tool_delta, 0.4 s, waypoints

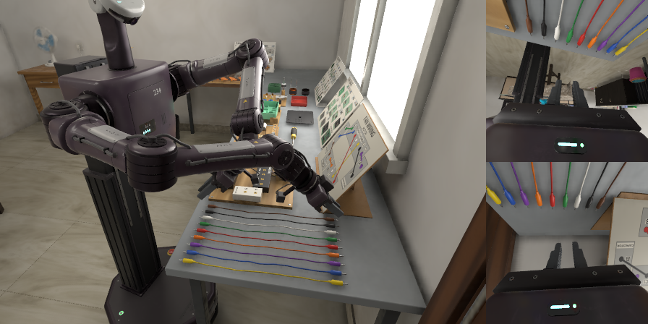R 261 527 629, 71 71 1, -1 0 100, 21. L -133 520 707, -71 70 -1, 2 0 -100, 21. Base. Camera 657, -1 50 86, 100 1 0

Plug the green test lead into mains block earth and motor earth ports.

R566502566500500500500 L568499568500500500500 B500500500
